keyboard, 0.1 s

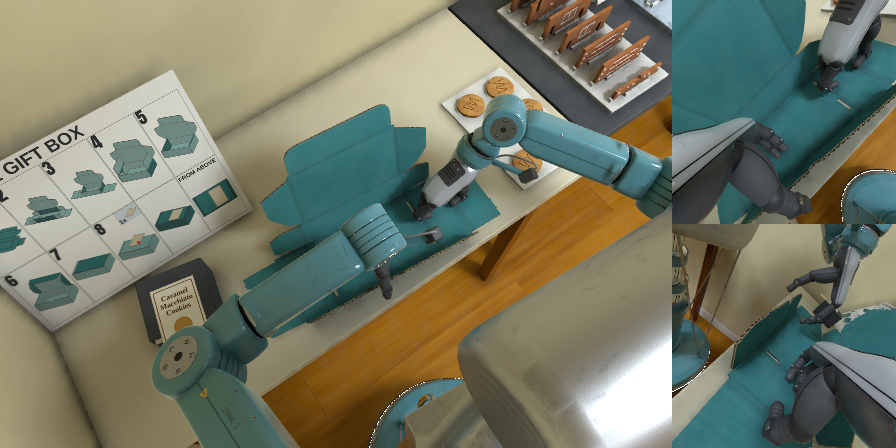R 138 898 427, 0 100 0, -88 0 -47, 21, tips 17 22 107, 17 73 108, 6 44 74. L 12 843 281, 19 91 -36, 44 -41 -80, 66, tips 15 -6 125, 21 -87 126, 4 -87 125. Base. Camera 900, -6 91 41, 100 6 0

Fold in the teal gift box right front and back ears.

R> f5 L> a3 f6 w3 x1
